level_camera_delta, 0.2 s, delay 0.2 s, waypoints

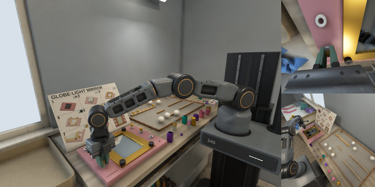R -162 401 499, -1 100 -1, 72 1 70, 13. Base. Camera 450, -1 25 97, 100 3 0

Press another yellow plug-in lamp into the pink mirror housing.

R500498500501500499487 B500500499
